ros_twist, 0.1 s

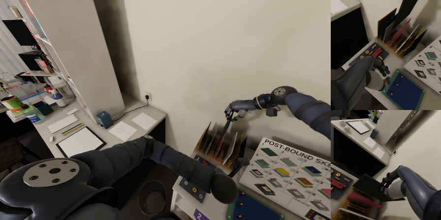R 662 -60 326, 3 7 -100, 15 99 7, 0, tips 15 39 124, 24 53 125, 6 54 125, -10 43 56, -22 42 51. L 404 -129 182, 17 -69 -70, -61 -64 48, 6, tips 16 -38 122, 23 -60 124, 6 -59 124, -10 -40 64, -21 -39 58. Base. Camera 125 43 739, 67 37 -64, 48 -88 0

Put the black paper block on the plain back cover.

right_twist: {linear: {x: -0.144, y: -0.159, z: 0.035}, angular: {x: 0.17, y: 0.30, z: -0.90}}
right_gripper: {position: 0.000}
right_thumb: {thumb_x: 0.000, thumb_y: 0.000, thumb_z: 0.000}
right_index: {index_x: 0.000, index_y: 0.000, index_z: 0.000}
right_middle: {middle_x: 0.000, middle_y: 0.000, middle_z: 0.000}
right_ring: {ring_x: 0.000, ring_y: 0.000, ring_z: 0.000}
right_little: {little_x: 0.000, little_y: 0.000, little_z: 0.000}
left_twist: {linear: {x: 0.022, y: 0.090, z: 0.215}, angular: {x: 0.02, y: -1.13, z: -0.25}}
left_gripper: {position: 0.013}
left_thumb: {thumb_x: -0.006, thumb_y: 0.054, thumb_z: 0.014}
left_index: {index_x: 0.007, index_y: -0.016, index_z: 0.006}
left_middle: {middle_x: -0.001, middle_y: -0.027, middle_z: 0.007}
left_ring: {ring_x: 0.000, ring_y: 0.000, ring_z: 0.000}
left_little: {little_x: 0.000, little_y: 0.000, little_z: 0.000}
cmd_vel: {linear: {x: 0.000, y: 0.000}, angular: {z: 0.00}}
